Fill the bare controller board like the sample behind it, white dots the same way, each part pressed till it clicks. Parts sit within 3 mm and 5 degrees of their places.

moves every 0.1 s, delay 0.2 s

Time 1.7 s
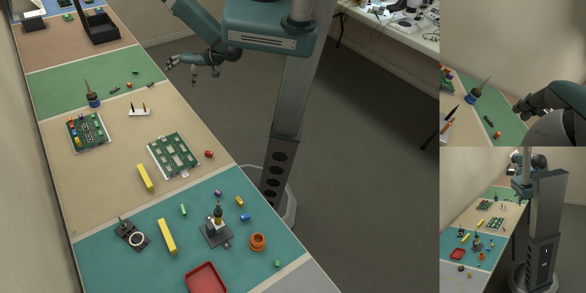C548 R462675492454588509415454526096t515488623i521606624m504606625e451579499

hold
Rm500498500
Ri498500500m500481499
Ri496500500m500456485
Ri495500500m501445462
Rm502459456
Ri498500500m502483469
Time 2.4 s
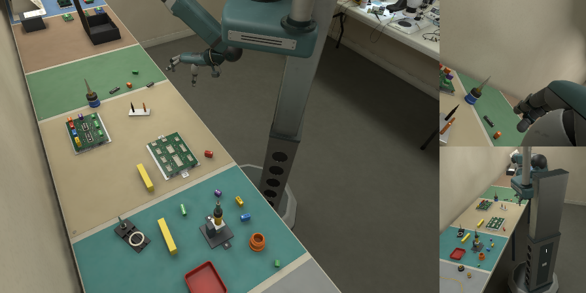C548 R462675492454588509415454526086t515488623i518605624m504572617e451579499

hold
Rm500499494
Rt500501500i500499500m500500496
R496502498499499498500t500511501i500489501m500500497
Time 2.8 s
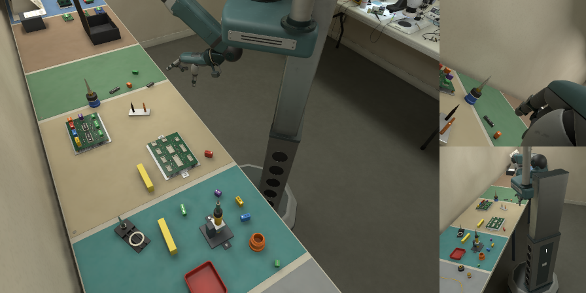C548 R462675492454588509415454526072t515488623i516605624m506544578e451579499

R490505495497498496500t500515501i500488501
R480508488493497491500t500515501i500485501
R469511479489495484500t500513500i500486500
R463507469488494478500t500513500i500487500
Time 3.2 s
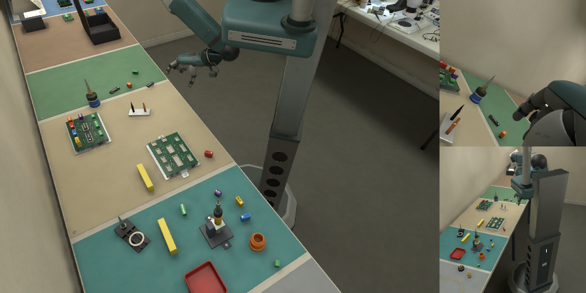C548 R459677490458591505413458526054t515500624i516594625m506544575e450576498

R464499460488494474500t500513500i500488500
R471487454489494472500t500511500i500488500
R481476451492495471500t500509500i500489500
R492467451495496472500t500509500i500495500
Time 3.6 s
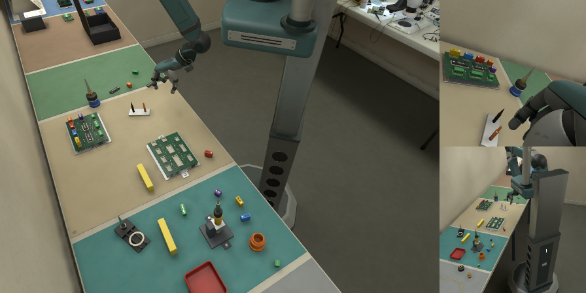C548 R445679476489598486403493522030t515515624i516577625m506544575e448551484

R501459453497497474500t500502500i499496500
R509454457500498476500t500503500
R515451461502498477500t500504499i500494499m500500499
R520450467503499479500t501515496i502485496m500500497
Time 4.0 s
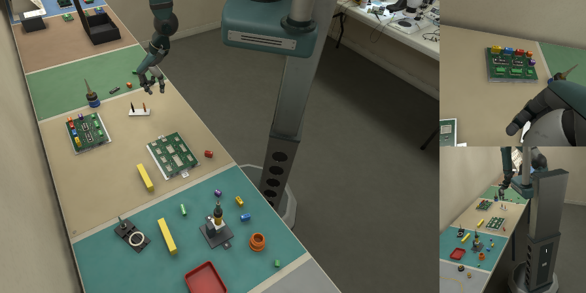C548 R444663456528594480407531517018t515523625i515569625m506544575e460521467

R522452473504499482500t500501500i500501500m499500500
R519462480504499486500m500500501
R514474488503499490500i499508502
R508486494
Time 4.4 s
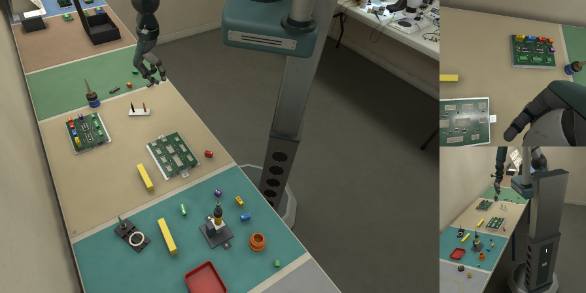C548 R453642443553583484418555517008t515530623i516562624m506544573e478502461

R503495498501500498500
hold
R500501501
hold
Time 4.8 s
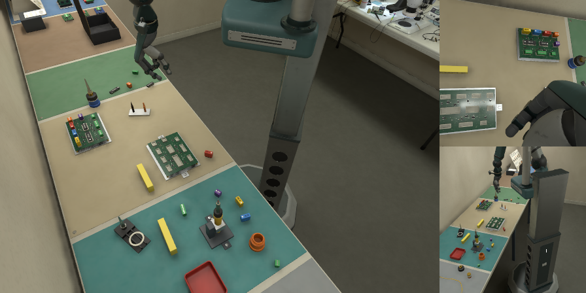C548 R456637440558580486422560518015t515526624i515567625m506544574e484497460

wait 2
R500503500
R500508500e500508500
R500513500e501514501
R500517500e502518501
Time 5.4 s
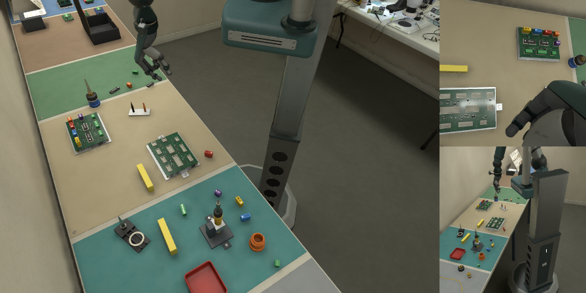C548 R456638440558580486422560518015t515526624i515567625m506544574e483498459

R500521500e499521500
R500526500e496524499
R500525500e497523499
R500522500e499521500
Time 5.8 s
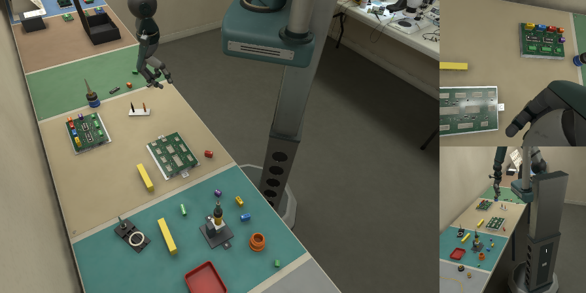C548 R456647440558580486422560518015t515526624i515567625m506544574e483506459

R500520501e500520500
R500520501e500520500
R500519500e501520500
R500520500e501520500
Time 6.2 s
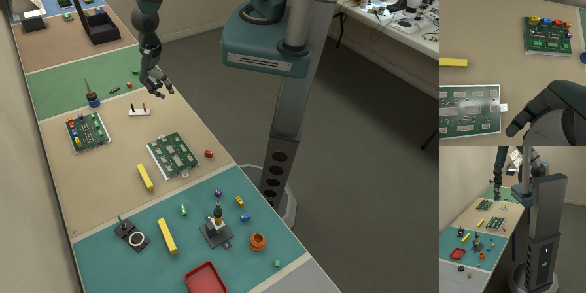C548 R456656441558580486422560518015t515526624i515567625m506544574e482515459

R501520500e501520500
R501521500e500521500
R500521500e499521500
R500520500e500520500
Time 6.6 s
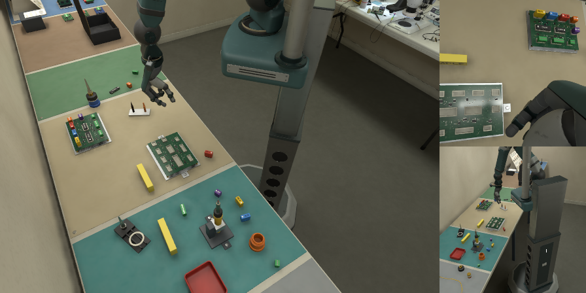C548 R456665440558580486422560518015t515526624i515567625m506544574e482524459

R500519500e501519501
R500519500e501520500
R500520501e500520500
R500520501e500520500
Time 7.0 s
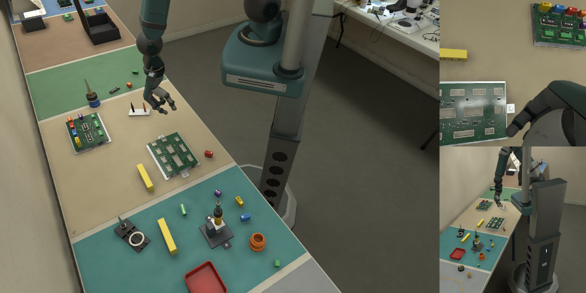C548 R456674440558580486422560518015t515526624i515567625m506544574e482533459

R500521500e500521500
R500520500e501521500
R500521500e500521500
R500520500e500521500
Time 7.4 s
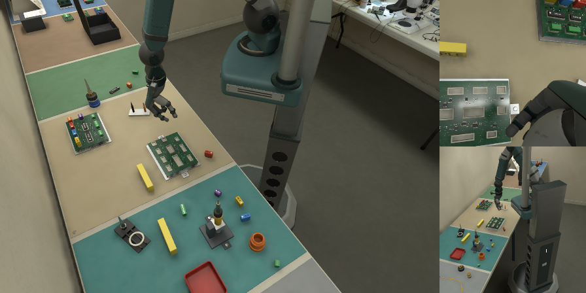C548 R456683440558580486422560518015t515526624i515567625m506544574e482542459

R500519500e501520500
R500515500e504517501
R500510500e504513502
R500505500e502506501
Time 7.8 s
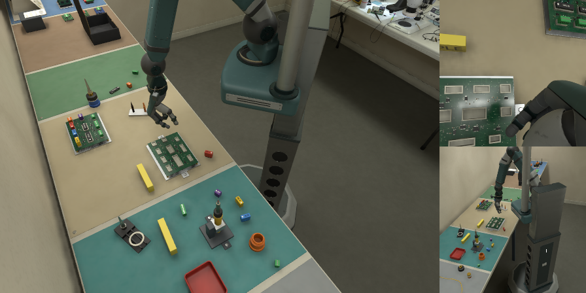C548 R456691440559580486422560518015t515526624i515567625m506544574e482551459

hold
hold
hold
R502502493499498502500
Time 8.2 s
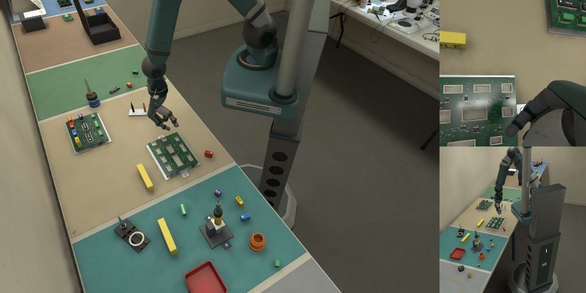C548 R456693440558580486422560518015t515526624i515567625m506544574e483554460

R505503484498496505500
R510505469495494510500
R513507456492492515500
R515509447489490517500
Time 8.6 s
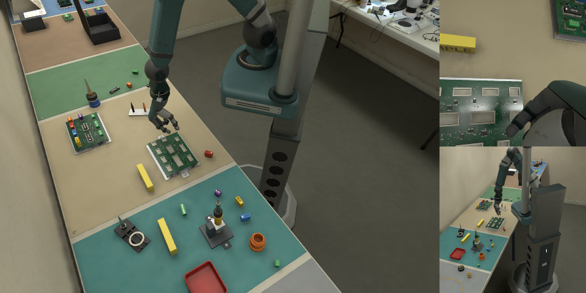C548 R457694436555583487418556514015t515526624i515567625m506544574e484554458

R516510442486490517500
R517511440484491516500
R518511439482491515500
R518512439481492514500
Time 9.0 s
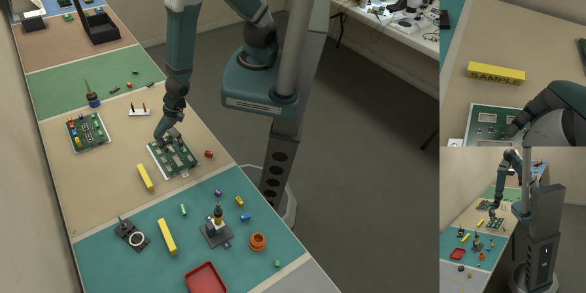C548 R462698413536591479407535493015t515526624i515567625m506544574e488555446

R518512440480493512500
R517511444480494510500
R515510450481495508500
R511508462485496506500
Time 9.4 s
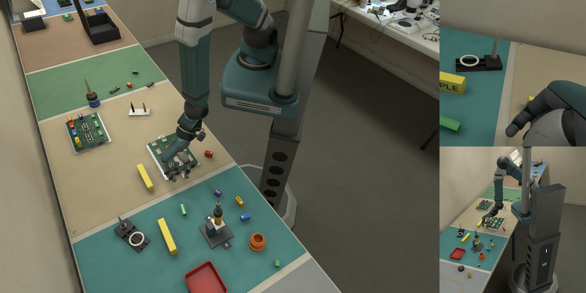C548 R468703387522588458404513475015t515526624i515567625m506544574e490566430

R508506476490497504500
R504503489
R501500496498500500500
hold
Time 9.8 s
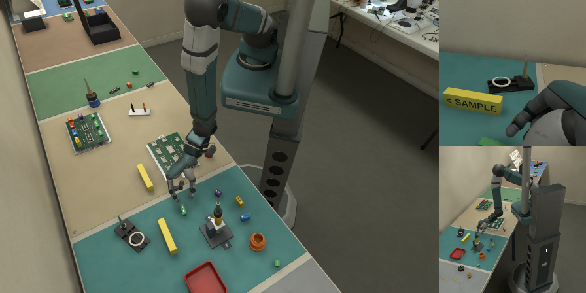C548 R472706373518581444405500469015t515526624i515567625m506544574e491577418

hold
R499503496500499500500
R497507492501499501500
R495512488501498501500
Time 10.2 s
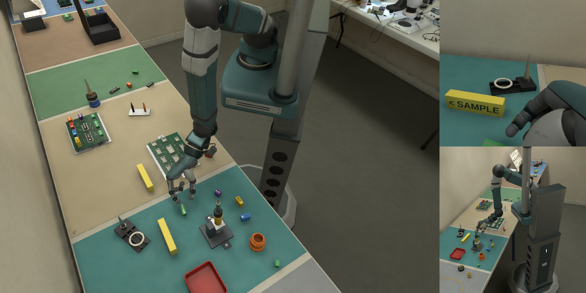C548 R472706372518580443405500469015t515526624i515567625m506544574e491577418

R495516488501498500500
R497515492501499500500
R499512497
R500506500
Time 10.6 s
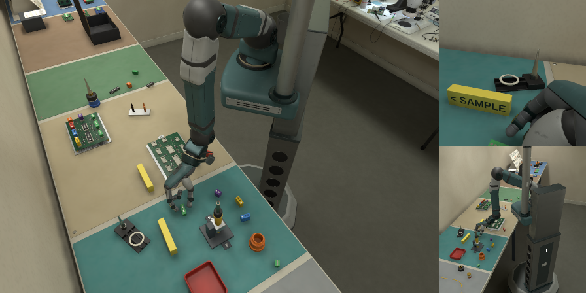C548 R470712367519581445406500467015t515526624i515567625m506544574e491582415

R500502501
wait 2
Rt500506500i500495500
hold
Ri500495500
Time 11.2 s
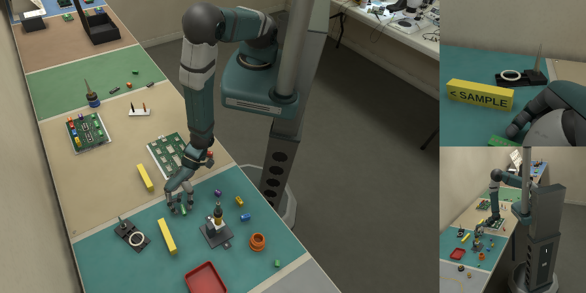C548 R470714367519581445406500467015t515526624i515567625m506544574e490585414

Rt500504500i500494500
Rt500504500
Rt500504500i501494500
Rt499500500
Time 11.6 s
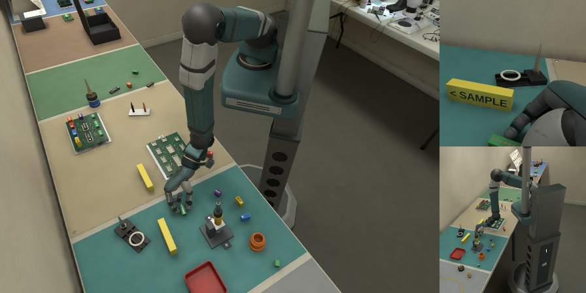C548 R470714367519581445406500467006t515532624i515561626m506544574e490585414

Rt500503499i501495499m500500499
Rt501506498i501495498m500500497
R500500500503498501500t501508498i501494498
R500499499507495503500m500500497
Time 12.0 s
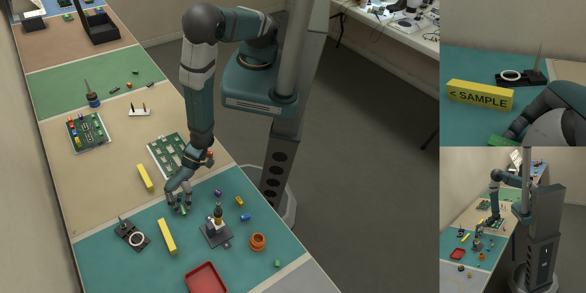C548 R470714367519581445406500467003t515533625i516558626m506544574e490585414

R500499498511490505500m500500497
R500499497514486507500m500500497
R500499496516482509500
R501499496517480510500m500500497
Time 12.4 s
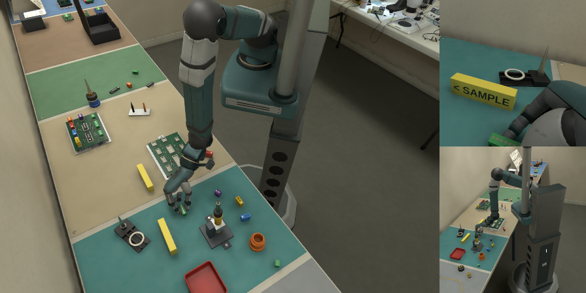C548 R470714367520587455409500460002t516534624i516558626m506544570e491583415

R502499496515478511500
R502499497514478512500
R502500497512477512500
R502500498511477513500
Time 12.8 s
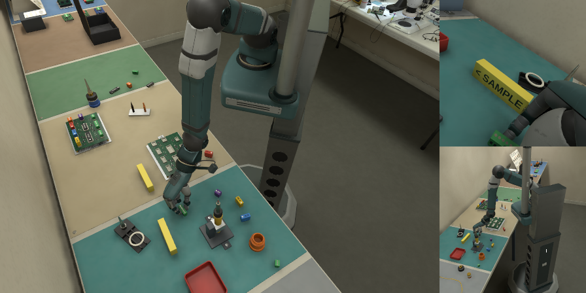C548 R470714367515597482424500435002t516534624i516558626m506544567e493578416

R503500499509477514500
R503500499508477514500
R503501499506478514500
R503501499505480513500
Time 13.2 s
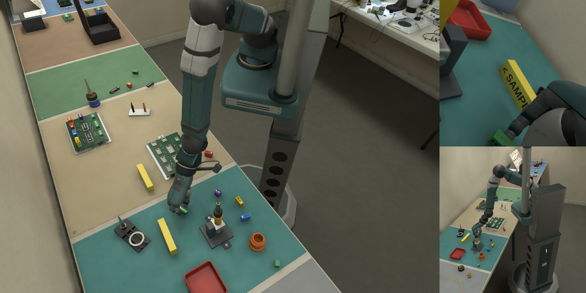C548 R470714367499600500450500413002t516534624i516558626m506544566e495577416

R503501500503485510500
R502500500502490507500
R501500500501495504500
hold
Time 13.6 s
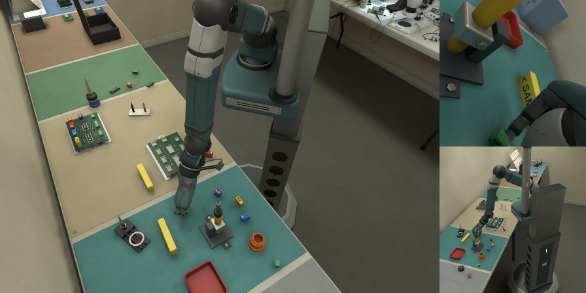C548 R471714366479598505477500403002t516534624i516558626m506544566e497577415

hold
Rt500505499i500495499
Rt500502500i500498500
Rt500499500i500501500
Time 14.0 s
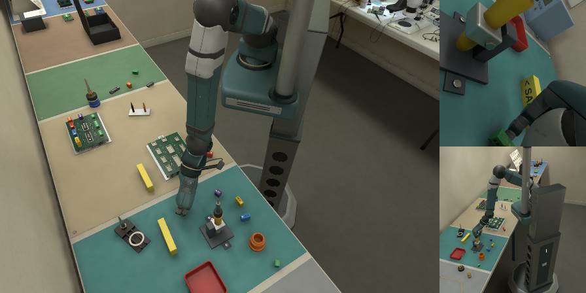C548 R471714366476597505482500402002t516534624i516558626m506544566e497577414

Rt500497500i500503500
Rt500495499i500505499
Rt500493500i499508499m500499503
Rt500497500i499505499m500500505
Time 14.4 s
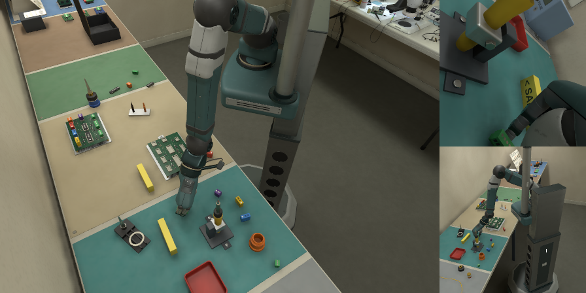C548 R471714366476597505481500402004t516532625i516560626m506544566e497577414

Rm500500505
Rm500500505
Ri500499500m500500502
Rm500500502
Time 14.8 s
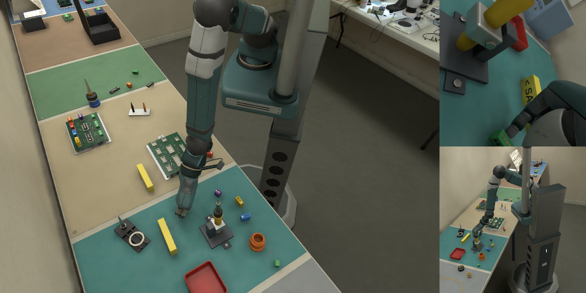C548 R471714366476597505481500402012t515528624i515566625m507543571e497577414

hold
hold
R498500500499504497500
R497499499498508494500
R498499499499506496500
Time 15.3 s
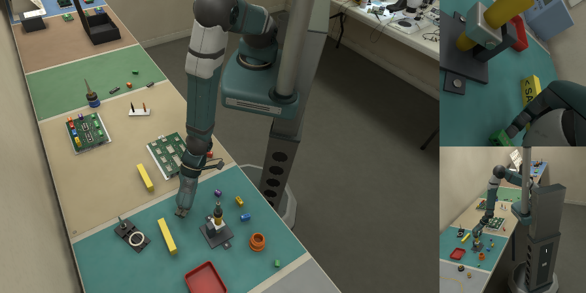C548 R471714366476597505481500402011t515528624i515565625m507543574e497577414

hold
hold
Rt499505500i500496500
hold
Rt500505500i500496500
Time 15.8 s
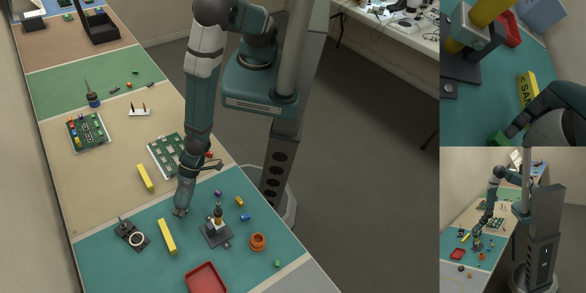C548 R470714366481598505474500403011t515528624i515565625m507543574e496577415

Rt500505500i500496500
Rt500505500i500496500
Rt500505500i500495500
Rt501506498i501494498
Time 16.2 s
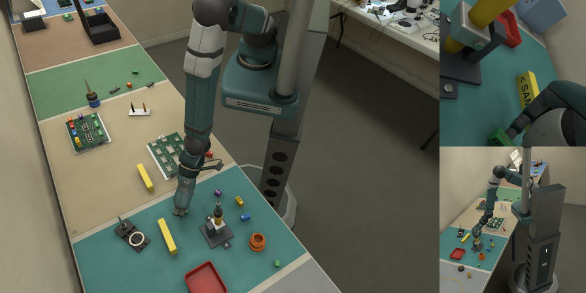C548 R470714366481598505474500403003t515534625i515561625m507543574e496577415

Rt502518493i503483493m500500498
Rt504529486i506473486m500500497
Rt504530485i506471485m500500497
R500495500t504531485i506470485m500500497
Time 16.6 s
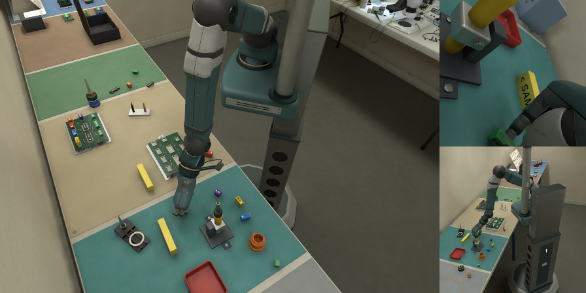C548 R470714366481598505474500403000t515536624i516558625m507543573e496577415

R500486500t504530486m500500497
R495475505500502500500m500500497
R487465514500505500500m500500497
R476465525500508500500
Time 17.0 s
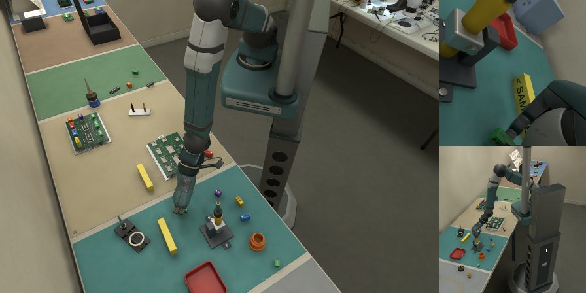C548 R470710366481598505474500403000t515537624i516558625m507544569e497575416

R464475535500511500500m500500497
R456487542501513500500
R453495545501515500500m500500497
R452498547500515500500
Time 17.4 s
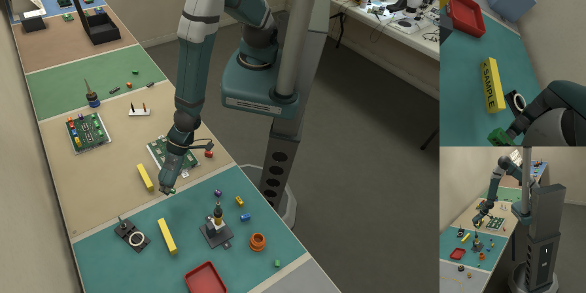C548 R459697378482598507461500408000t515537624i516558625m507544566e496564427

R452500547500515500500
R452500547500515500500m500501499
R452501548500515500500
R453501547501514501500
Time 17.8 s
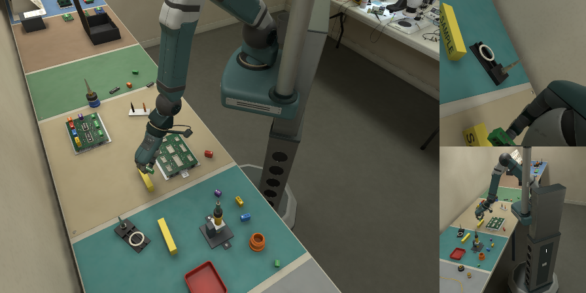C548 R439697397485598511442500419000t515537624i516558625m507544563e487562437

R456502543501512501500
R465503535500510500500
R475504525500507500500
R486503516500504501500
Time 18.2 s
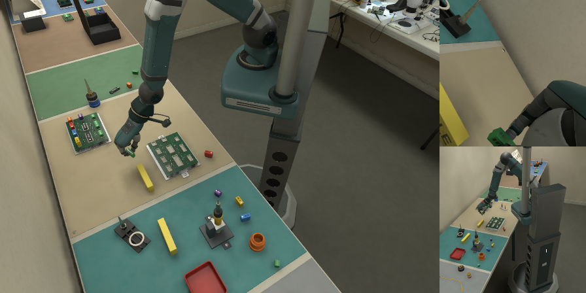C548 R421697415487598514427500431000t515537624i516558625m507545563e478564447

hold
hold
R499500501
hold
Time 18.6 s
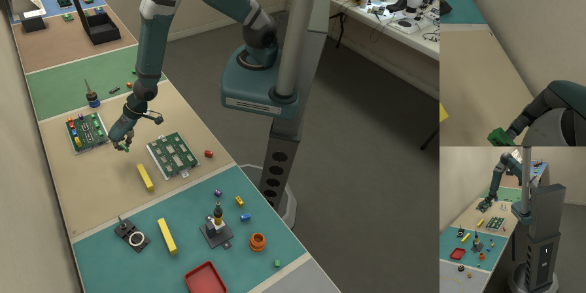C548 R416698420487598514424500435000t515537624i516558625m507545563e474565450

B497500498
B489500493
B476500486
B463501478
B453501472
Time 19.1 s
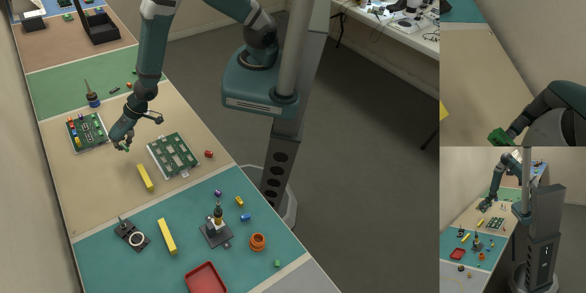C548 R417698421488598514423500436000t515537624i516558625m507545563e476565450

B445502468
B440502465
R501500501 B436502462
B436502463
